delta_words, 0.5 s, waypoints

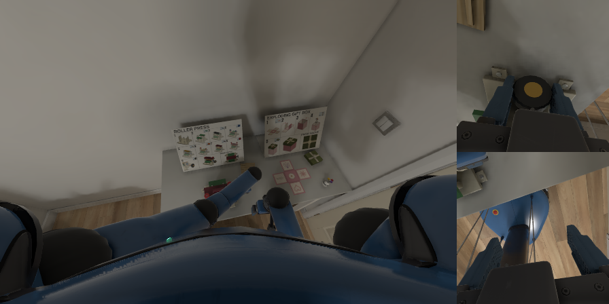R 166 749 142, 0 100 0, 100 0 6, 94. L 52 899 289, -33 94 -6, 21 1 -98, 52. Base. Camera 941, 0 85 53, 100 0 0

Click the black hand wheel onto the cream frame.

R left 1 tipaway 0 L right 4 up 1 away 1 tipaway 0 close 10 B500500500
